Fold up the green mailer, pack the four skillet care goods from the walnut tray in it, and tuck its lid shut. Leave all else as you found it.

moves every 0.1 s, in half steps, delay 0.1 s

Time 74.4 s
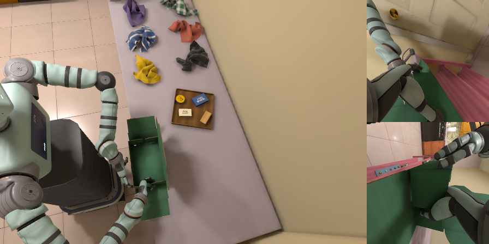C566 R496788285565571527473489596000t515534604i519544605m507544605e439719202 L466784299546588511477500597081t513531589i518390590m504389591e438714384

hold
L496496502
L480496498
L462494498
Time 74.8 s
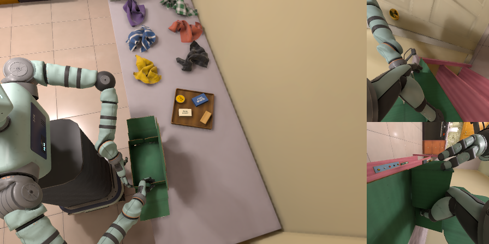C566 R496788285568568527472489595000t515535604i519544605m505544605e436722202 L465784299546588511477500597081t513531589i518390590m503389591e438714384

L461494510496500504500m500501500
L469496529493498507500m501500500
L470496559491498511500
L467496587486496515500e476492596
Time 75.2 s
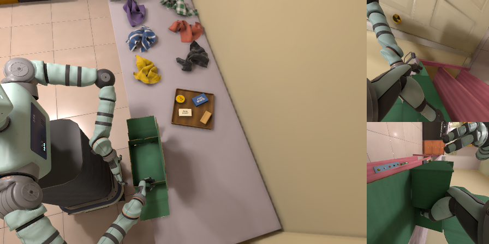C566 R495788285568568527472489595000t515535604i519544605m505544605e436722201 L457784303542590508476502597081t513531589i518390590m503389591e437716388

L460496608484496518500
Ri497485493m499487492 L455496622482496522500
L455496626479496524500
L455496626480494522500
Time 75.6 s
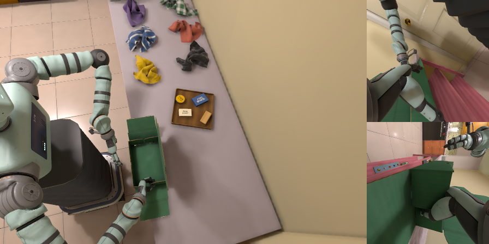C566 R495788286568568527472489595000t515535604i519544605m504544605e436722201 L448783327529596497472512595081t513531589i518390590m503389591e427714414

L454496628480494522500
L458498630480494520500
L466500631476490514500
L474502632475484505500
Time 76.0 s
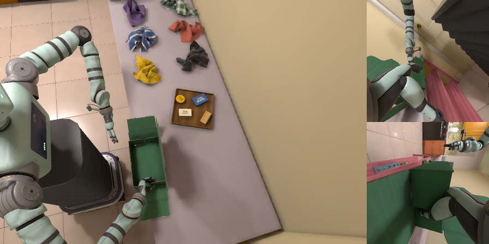C566 R495788286568568527472489595000t515535604i520544605m503544605e436722201 L439783355516597482465522591081t513531589i518390590m503389591e406705438

L482502631476480497500
L487504625477480494500
L491504604481482494500
L494502576486486495500
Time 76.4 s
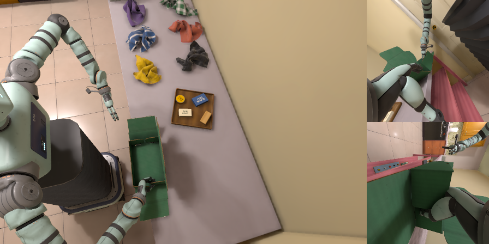C566 R495788286568568527472490595000t515535604i520544605m503544605e436722201 L435784382521592467454539579081t513531589i518390590m503389591e380701449

Rt506526487i497484492 L498500540492492497500
hold
L500498500
Rt507525487i500485493
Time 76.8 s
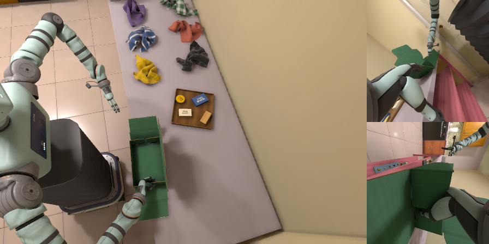C566 R495788286568568527472489595000t514535604i516545605m503544605e436722201 L435784389524590463450544575081t513531589i518390590m503389591e374701450

hold
hold
L500498496
Rt505525487i498484492 L501498494
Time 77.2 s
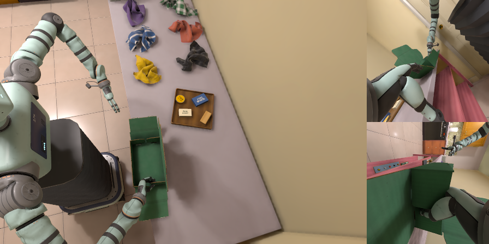C566 R495788286568568527472490595000t515535604i519545605m503544605e436722201 L435784389524590463450544575081t513531589i518390590m503389591e374701450

hold
hold
hold
R500502498502500496500t505522490i500488495
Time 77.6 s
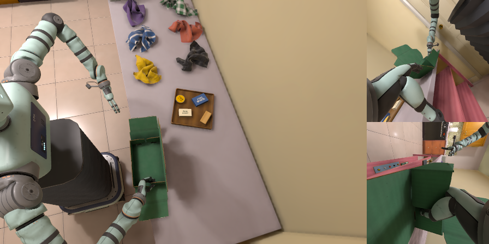C566 R495788286568568527472489595000t514535604i517545605m503544605e436722201 L435784389524590463450544575081t513531589i518390590m503389591e374701450

R500502498503500494500t505519491i500489495m501488493
R500500496501500494500t504518492m501489493
R500500496501500494500t503517493m500489494
Rt503516493i498490495m498490494
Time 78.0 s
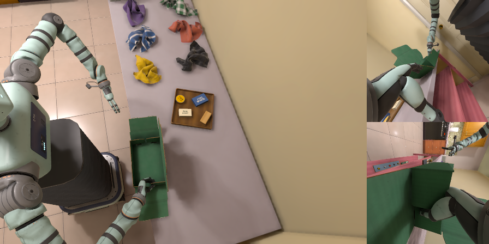C566 R496788285570566527472490596000t515535604i518545605m507544605e436722201 L435784389524590463450544575081t513531589i518390590m503389591e374701450

R498502500i499491496
Rt503515494
Ri500492497
Rt503518492i499489496m499489494 L502496500t500498502i500504503m500504503
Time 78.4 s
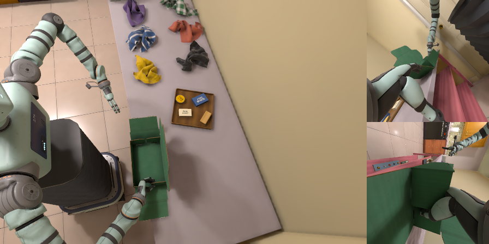C566 R496787285570566527472490596000t515534604i518545605m505544605e435723201 L435784389524590463450544575081t513531589i518390590m503389591e374701450

Rt504529484i498482491m499485491 L518494500500502498500t500496504i500506505m500506504
Rt505533480i498478488m499483489 L538494500498504498500t500496504i500506505m500506504
Rm500483489 L558492502498506500500t500497503i500506504m500505504
L572490504498506500500t500498502i500507505m500505504
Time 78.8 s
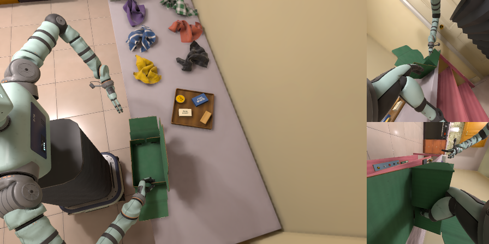C566 R496787285570566527472490596000t514535604i517545605m504544605e435723201 L441784389524589462452545575081t513527593i518396595m503395595e377702449

L574490504498506498500t500498501i500506504m500505503
L572488504498504498500t500497502i500506504m500505504
L562490502500504498500t500496502i500506503m500505503
L550492499500504498500t500496502i500506503m500505503
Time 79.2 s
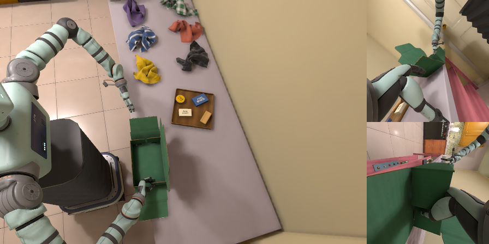C566 R496787285570566527472490596000t514536604i517545605m504544605e435723201 L457782390523588459456547577081t513524595i518403600m503401600e390703446

L539498492t500496502i500505503m500506503
L530502481498500498500t500496503m500505503
L525492452492502495500t500496503i500504503m500505503
L522480426485504490500t500496502i500505502m500505502
